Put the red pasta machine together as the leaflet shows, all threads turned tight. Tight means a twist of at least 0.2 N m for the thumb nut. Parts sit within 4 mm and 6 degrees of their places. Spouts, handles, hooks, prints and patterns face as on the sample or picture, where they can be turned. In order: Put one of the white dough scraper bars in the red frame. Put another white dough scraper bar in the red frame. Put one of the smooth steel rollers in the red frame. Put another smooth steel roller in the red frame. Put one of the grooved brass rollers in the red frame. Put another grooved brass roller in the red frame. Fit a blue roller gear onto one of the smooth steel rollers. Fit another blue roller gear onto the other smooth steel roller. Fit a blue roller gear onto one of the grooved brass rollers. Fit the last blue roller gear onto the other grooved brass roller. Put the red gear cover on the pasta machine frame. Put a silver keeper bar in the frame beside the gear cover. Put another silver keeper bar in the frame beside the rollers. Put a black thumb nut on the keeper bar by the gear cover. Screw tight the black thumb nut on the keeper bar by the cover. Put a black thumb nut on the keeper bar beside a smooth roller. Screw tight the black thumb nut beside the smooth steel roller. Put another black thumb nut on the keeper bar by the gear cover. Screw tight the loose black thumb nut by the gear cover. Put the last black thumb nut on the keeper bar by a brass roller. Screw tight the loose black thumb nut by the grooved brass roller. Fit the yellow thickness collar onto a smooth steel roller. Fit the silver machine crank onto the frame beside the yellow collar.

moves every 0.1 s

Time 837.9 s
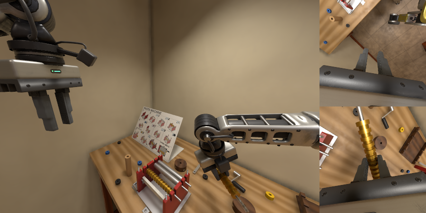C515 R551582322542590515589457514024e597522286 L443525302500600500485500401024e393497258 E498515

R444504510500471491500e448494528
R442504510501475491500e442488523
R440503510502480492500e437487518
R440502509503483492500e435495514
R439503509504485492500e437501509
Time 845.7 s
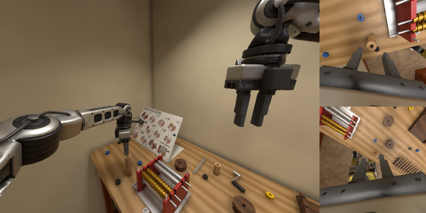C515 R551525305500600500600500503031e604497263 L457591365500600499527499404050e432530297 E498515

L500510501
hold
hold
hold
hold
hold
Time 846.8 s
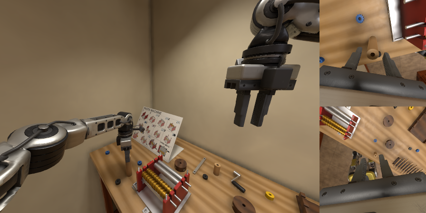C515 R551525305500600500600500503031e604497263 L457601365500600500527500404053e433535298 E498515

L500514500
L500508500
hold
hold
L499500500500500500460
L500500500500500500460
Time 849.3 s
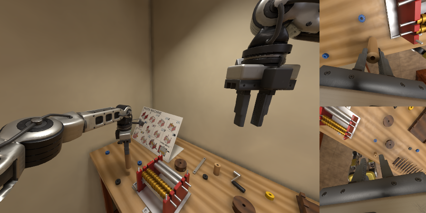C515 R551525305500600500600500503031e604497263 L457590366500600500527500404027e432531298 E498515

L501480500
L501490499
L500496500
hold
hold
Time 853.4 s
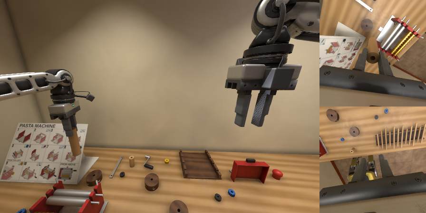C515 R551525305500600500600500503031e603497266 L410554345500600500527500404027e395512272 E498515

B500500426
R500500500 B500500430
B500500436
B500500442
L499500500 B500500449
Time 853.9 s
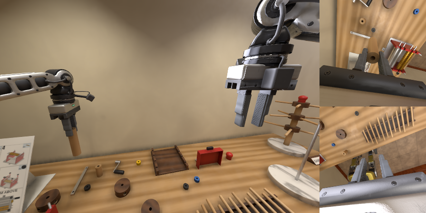C515 R551525305500600500600500503031e603497265 L410554345500600500527500404027e396512273 E498515

B500500457
R499500500 L499500499 B500500465
B500500473
B500500482
R499500501 L498499499 B500500492
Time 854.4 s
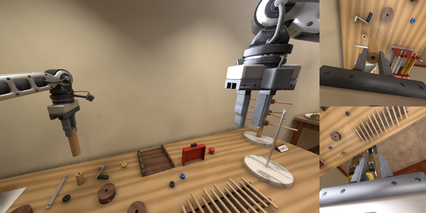C515 R551525305500600500600500503031e604497263 L409554345500600500527500404027e397512275 E498515

B494500498
R499500500 L499500500 B482500500
B466500500
B453500500
B445500500
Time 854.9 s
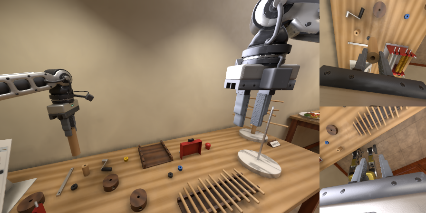C515 R551526305500600500600500503031e604497266 L409554345500600500527500404027e397512278 E498515

B444500500
B449500500
B459500500
B473500500
B489500501
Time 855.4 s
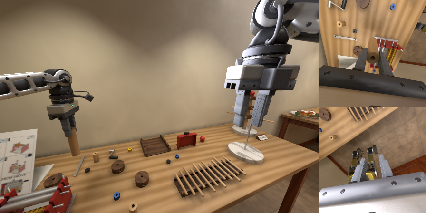C515 R551525305500600501600500503031e604497265 L409553345500600500527500404027e397512276 E498515

B500500510
B503500526
R499500501 L499501500 B501500543
B500500556
R498499499 L498499498 B499500563
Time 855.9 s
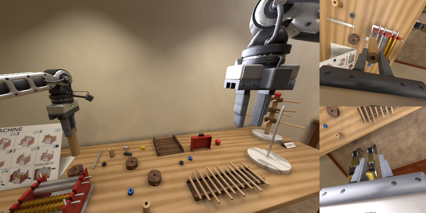C515 R551525305500600500600500503031e605497261 L409554345500600500527500404027e398512278 E498515

B499500564
B499500557
B500500544
B500500528
R502501500 L502500501
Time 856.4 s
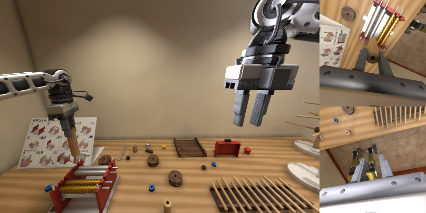C515 R551525305500600500600500503031e604497263 L409554345500600500527500404027e397512275 E498515

L502500501
R502500499
hold
hold
hold
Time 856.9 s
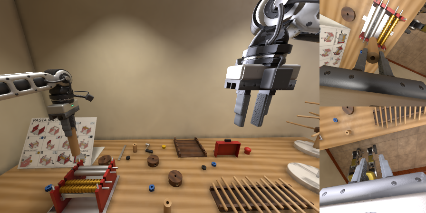C515 R551525305500600500600500503031e604497263 L409554345500600500527500404027e397512275 E498515

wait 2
E512508
E538525
E572546
E602566
E618576
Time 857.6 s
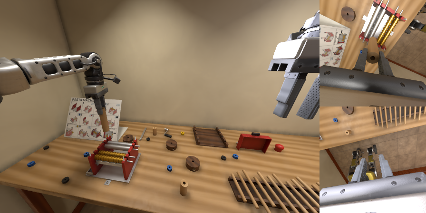C524 R569521291500600500598500479031e610493238 L441550364500600500503500400027e412508299 E512524

E616575
E596562
E562540
hold
hold
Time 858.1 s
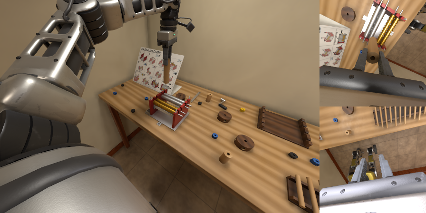C541 R591514255500600500578500437031e604485189 L509542378500600500458500409027e455500333 E539542

hold
hold
hold
hold
L491500503500497500500
L480500506500493500500
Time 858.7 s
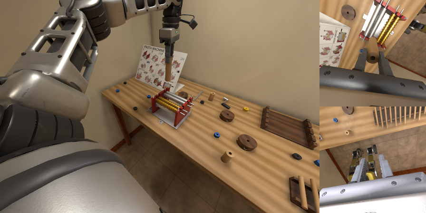C542 R592514254500600500577500436031e604485188 L509542379500600500459500409027e455500334 E540542

L464500511500487500500
L453502515500483500500
L447511517500480500500
L447521517500478500500
L452532516500478500500
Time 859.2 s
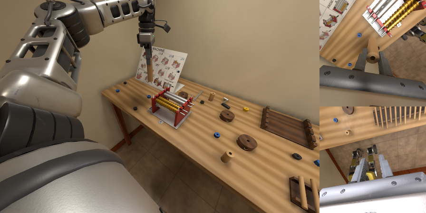C542 R592514254500600500577500436031e604485188 L484549387500600500493500400027e439505333 E540542

L456540514500478500500
L460546513500478501500e477517496
L463547512500479500500
L468546510500482500500
L474542508500485500500
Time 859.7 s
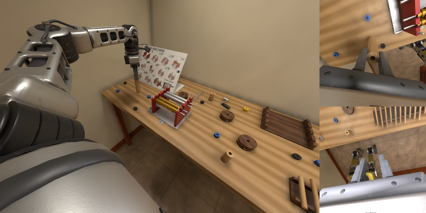C542 R592514254500600500577500436031e604485188 L464573393500600499530499405027e428515331 E540542

L486533505501491500500
L496522502
L500511500
hold
hold
hold
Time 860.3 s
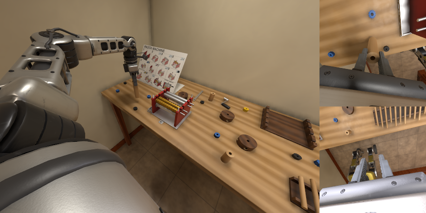C542 R592514254500600500577500436031e604485188 L461582394500600500535500406027e426519331 E540542

hold
hold
L501499500
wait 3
L500506500
L500512500
L499518500
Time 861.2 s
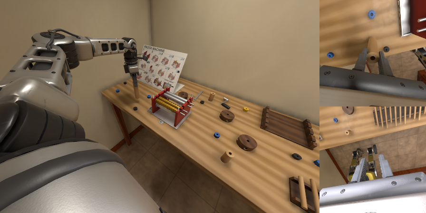C542 R592514254500600500577500436031e604485188 L462583394500600500535500406027e426520332 E540542

L499520500
L499517500
L500512500
L500508500
L500506500
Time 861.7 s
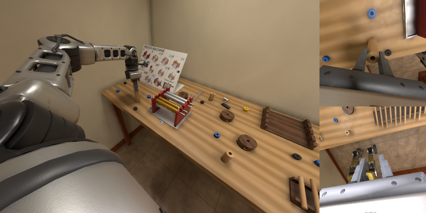C542 R592514254500600500577500436031e604485188 L461592394500600500535500406027e427522332 E540542

hold
hold
hold
L500500500500500500517
hold
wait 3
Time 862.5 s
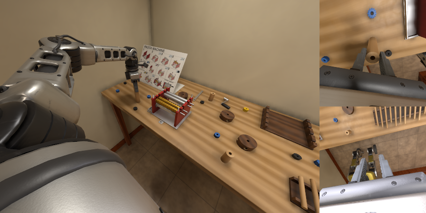C542 R592514254500600500577500436031e604485188 L461593394500600500535500406044e427522332 E540542

hold
hold
hold
L500496500
L500489500
L500479500
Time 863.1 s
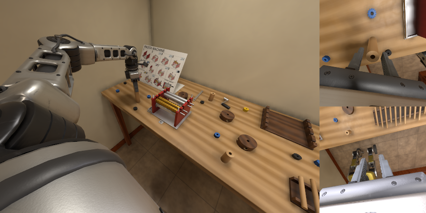C542 R592514254500600500577500436031e604485188 L461591394500600500535500406044e427522332 E540542

L500470499
L501468495
L502472488
L503482477
L504494463499501500500
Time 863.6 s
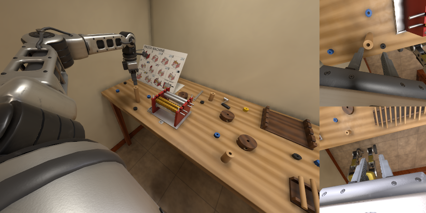C542 R592514254500600500577500436031e604485188 L462577389500600500535500406044e421519329 E540542

L505503453
L506507448500501500500
L507508446
L507508445
L506508448499501500500
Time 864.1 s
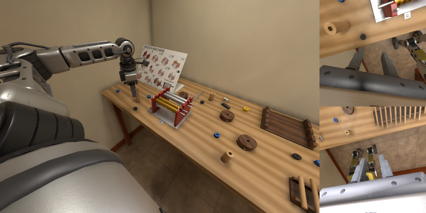C542 R592514254500600500577500436031e604485188 L465579362500600501534501406044e407526319 E540542

L505508452
L504507462
L504504474
L502503485
hold
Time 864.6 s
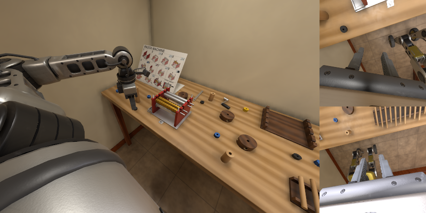C542 R592514254500600500577500436031e604485188 L467582344500600500533500406044e402531314 E540542

L500501499
hold
hold
B500500502
B500500508
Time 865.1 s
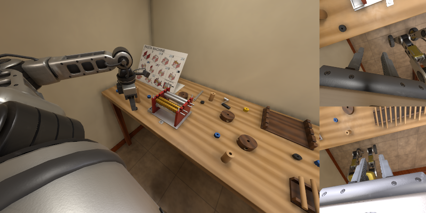C542 R592514254500600500577500436031e604485188 L467582344500600500533500406044e402531314 E540542

B500500517
B500500527
L499500500 B500500537
R499500501 B500500545
B500500552
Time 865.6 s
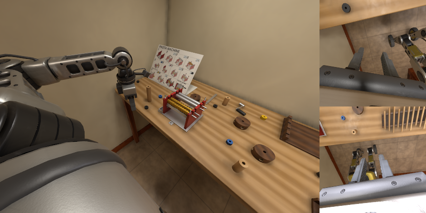C542 R592514254500600500577500436031e604485188 L467582344500600500533500406044e402531313 E540542

B500500559
L499500500 B500500566
B500500571
B500500575
R500500501 B500500578
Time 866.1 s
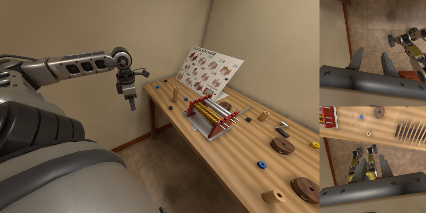C542 R592514255500600500577500436031e603485185 L467582343500600500533500406044e404531316 E540542

B500500581
B500500582
B500500582
B500500581
B500500579
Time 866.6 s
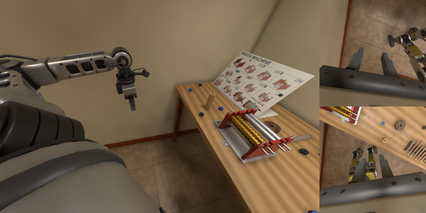C542 R592514255500600500577500436031e603485185 L467582343500600500533500406044e404531316 E540542

B500500575
B500500571
R500500499 B500500566
B500500560
B500500553
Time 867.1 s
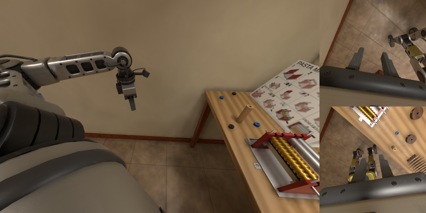C542 R592514255500600500577500436031e603485186 L467582343500600500533500406044e403531315 E540542

B500500545
L501500500 B500500537
B500500528
R501500499 B500500519
B500500510
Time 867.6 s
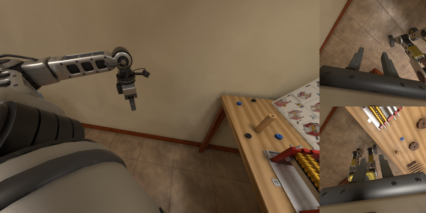C542 R592514254500600500577500436031e604485188 L467582344500600500533500406044e402531314 E540542

L501499500 B503500503
B512500500
B525500499
B538500500
B548500500
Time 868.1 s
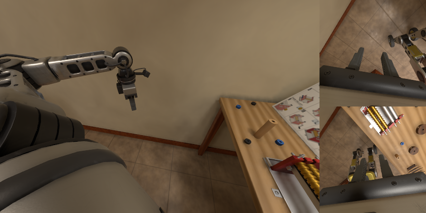C542 R592514254500600500577500436031e602485186 L467582344500600500533500405044e400531312 E540542

L501501501 B556500500
B561500500
B564500500
B565500500
B563500500
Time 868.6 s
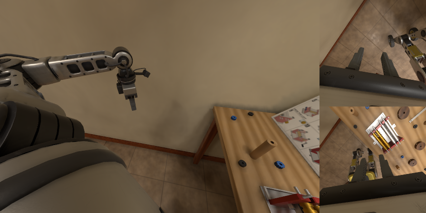C542 R592514254500600500577500436031e602485185 L467582344500600500533500406044e399531311 E540542

B558500501
B551500501
B542500500
B531500499
B519500500
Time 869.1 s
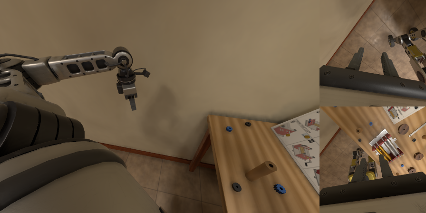C542 R592514254500600500577500436031e603485187 L467582343500600500533500406044e401530312 E540542

B507500500
B500500496
B498500488
B500500480
R501500500 B501500472
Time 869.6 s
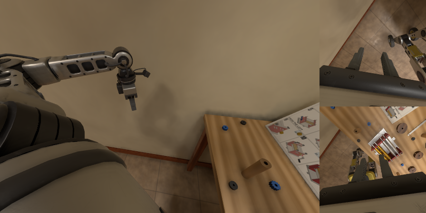C542 R592514254500600500577500436031e604485188 L467582344500600500533500406044e402531314 E540542

L501500500 B501500465
R500500499 B500500458
B500500451
L501500500 B500500445
B500500439
